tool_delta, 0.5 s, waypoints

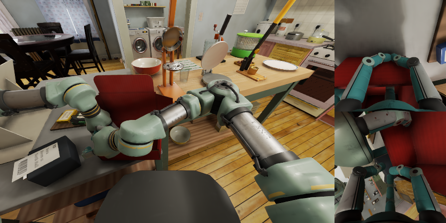R -259 356 217, -79 56 25, 20 62 -76, 16, tips 0 -21 146, 6 3 139, -18 11 147. L -263 423 305, 5 100 5, -51 -2 86, 5, tips 0 8 146, 6 -2 145, -14 -9 147. Base. Head 0 42. Camera 1284, 0 67 74, 100 0 0

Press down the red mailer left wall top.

R510513510498501502541t500499499i542545508m500500500 L500501501500500500495t500494497i497500499m508505496 B500500500
